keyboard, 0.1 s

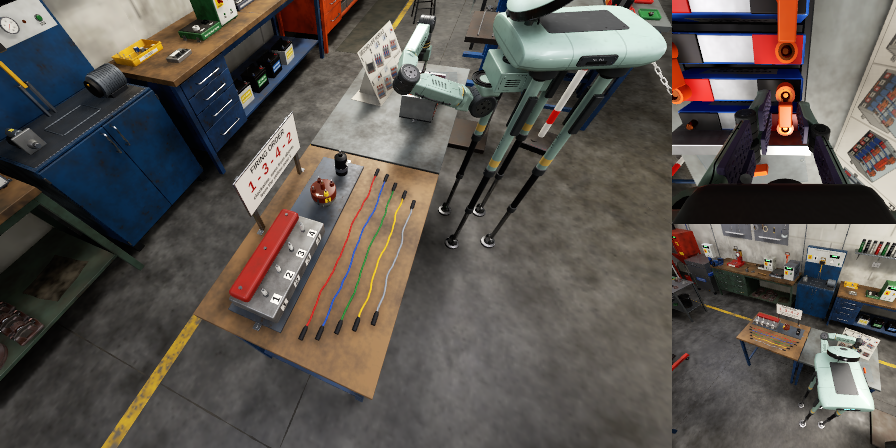R 390 824 1533, 0 100 0, -92 0 39, 28. Base. Camera 947, -6 82 57, 100 7 0

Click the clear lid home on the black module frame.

> r12
